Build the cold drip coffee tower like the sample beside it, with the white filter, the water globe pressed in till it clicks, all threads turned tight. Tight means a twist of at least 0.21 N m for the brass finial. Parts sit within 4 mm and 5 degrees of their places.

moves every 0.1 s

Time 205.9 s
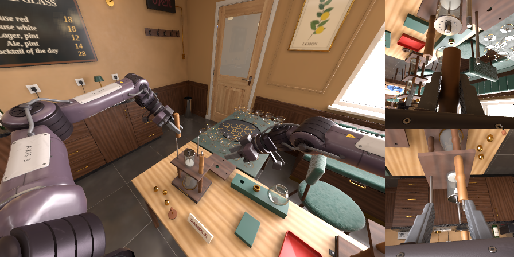C533 R538599351442571540443500418040e607536251 L485588380570570487518500598023e409541314 E530533

L489503518
L493510510
L497512504
L499510500500499500500
L500505498
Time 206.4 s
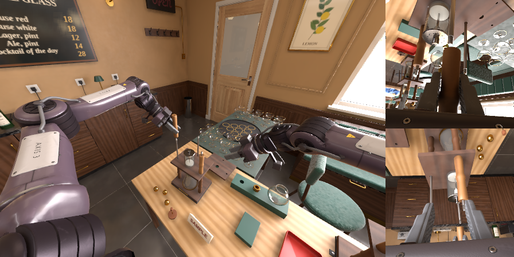C533 R538599351442571540443500418040e607536251 L482593385570571488517500599023e412541317 E530533

hold
hold
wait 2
L501498497
L502498496
hold
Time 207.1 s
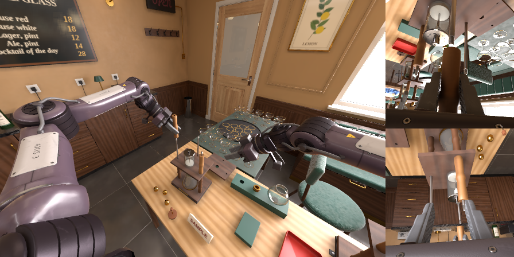C533 R538599351442571540443500418040e607536251 L482594385570571489516500599023e412541317 E530533

hold
L499501498
L498503498
L498504498
L500504498
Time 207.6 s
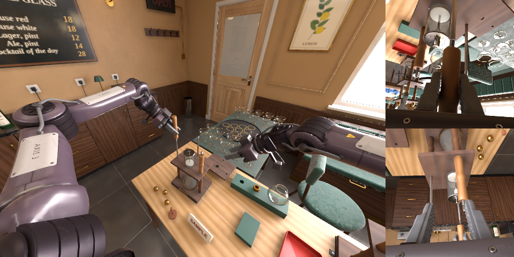C533 R538599351442571540443500418040e607536251 L482595384570571488516500599023e411542316 E530533

L500504498
L500505497
L501506498
L501506498
L500505498
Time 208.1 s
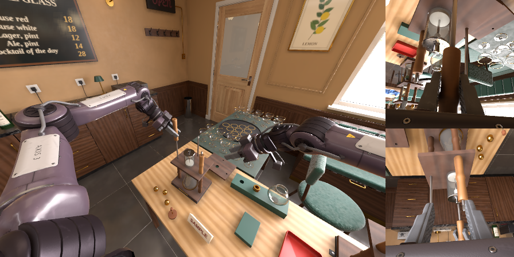C533 R538599351442571540443500418040e607536251 L482599384570571488516500599023e411544317 E530533

L500504498
L500502498
hold
hold
L501504498
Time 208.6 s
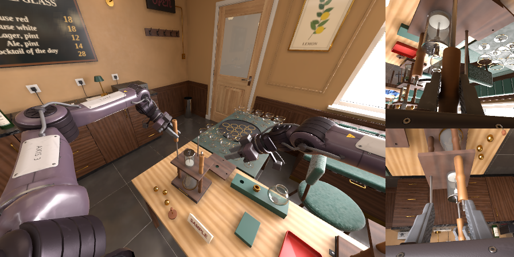C533 R538599351442571540443500418040e607536251 L482600384570571488516500599023e411544316 E530533

L501510498
L500518498
L500525498
L500529498
L500532498
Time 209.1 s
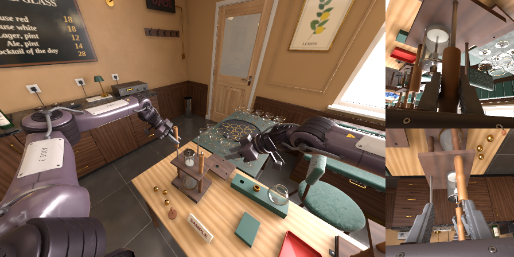C533 R538599351442571540443500418040e607536251 L482612384570571488517500599023e410548317 E530533

L500533498
L500531498
L500527498
L500522498
L500516498
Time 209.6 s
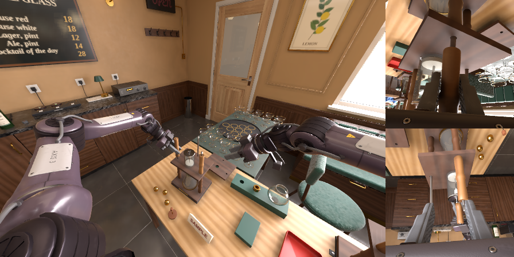C533 R538599351442571540443500418040e607536251 L482628384570571488516500599023e411554318 E530533

L500511498
L500508498
L500506499
hold
L500500498
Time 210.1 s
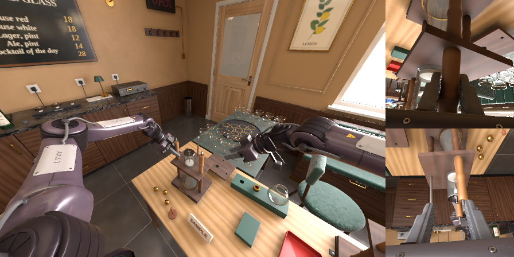C533 R538599351442571540443500418040e607536251 L482633385570571488516500599023e412556319 E530533

hold
hold
L500500498500500500517
hold
hold
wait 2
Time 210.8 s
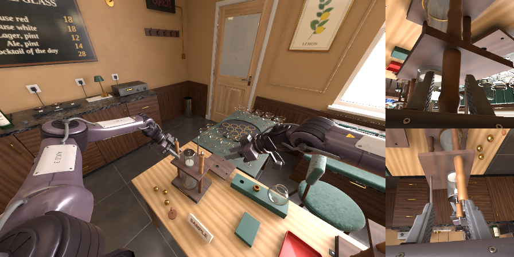C533 R538599351442571540443500418040e607536251 L482634384570571488516500599040e412556319 E530533

hold
R502500495501499500500 L498496499
R504503491501497500500 L495492500
R507508484500494500500 L490487500
R511512476500490500500 L484482501
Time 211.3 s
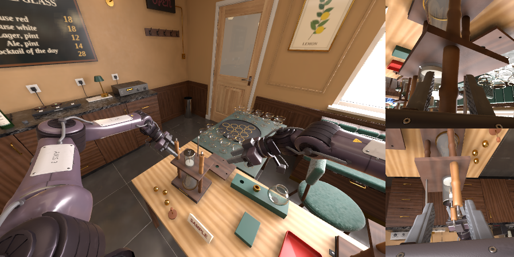C533 R540601347440571537447500415040e609537249 L479631385570571489516500599040e411555319 E530533

R516516467500486499500 L480478501
R520520460499483499500e510499486 L479476500
R521523456499482499500 L479473495
R522524454500481498500 L480470488
R522524454500481498500 L486468481500499501500
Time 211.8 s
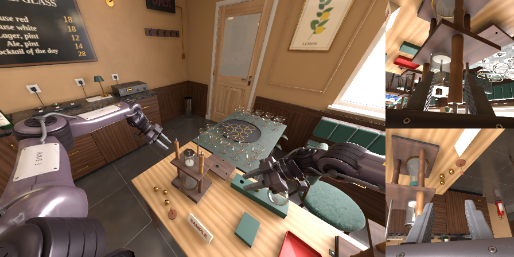C533 R552614324433573514480501402040e616537240 L467616382570571489516500599040e406551314 E530533

R522524454499481499500 L496469476
R523525454499480499500 L508471471
R523524455500480498500e502501497 L521473468500500500500
R523524455501480498500e503508498 L531475467
R524525454500480498500e503510500 L537478468
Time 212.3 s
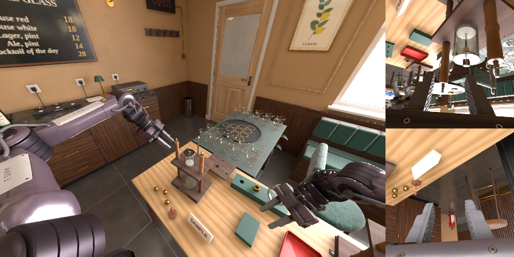C533 R565628299434575488518501402040e619538235 L477601367569571490515499599040e397554305 E530533

R524525455500481498500e502508501 L540480469
R524525456500481499500e502509502 L542482470
R524524456500481499500e502511502 L543484471
R524524456501481499500e503512500 L543485472500501499500
R524525455501480498500e503514500 L543485472
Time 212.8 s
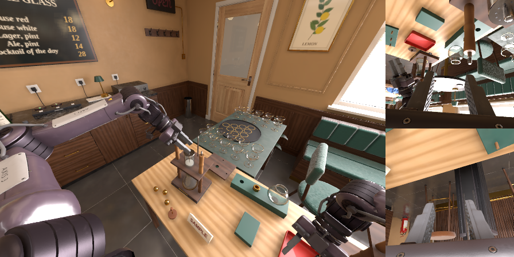C533 R579642275444576467552501415040e621543234 L500592352569571489515500599040e397553305 E530533

R524525455501479498500e503512500 L544485472
R523525456501479498500e501507502 L542486474
R522526456502480498500e502509498 L538488476500501499500
R523526457501481499500e503510497 L532490479
R525524457499484500500 L526492483
